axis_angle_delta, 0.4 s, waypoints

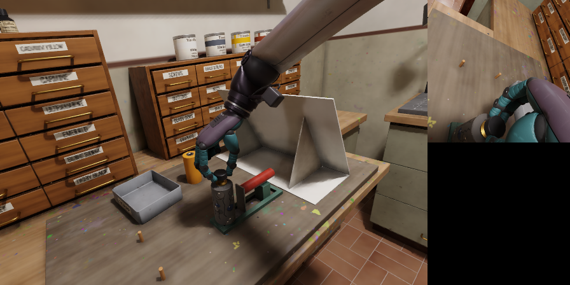R 495 57 1023, 0 -2 -100, 41 91 -2, 21, tips 14 28 124, 24 64 124, 6 63 125, -10 43 56, -22 42 51. Base. Camera 164 295 1266, 76 -53 -38, -61 -79 -11

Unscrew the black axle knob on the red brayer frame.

position: 0.0 0.0 -0.1; rotation: 0.02 0.02 1.00 58.9; gripper: 0.6; thumb: 0.2 2.8 -1.0; index: -0.2 -0.9 -0.3; middle: -0.1 -1.8 -0.8; ring: 0.0 0.0 0.0; little: 0.1 -0.1 0.1
base: 0.0 0.0 0.0
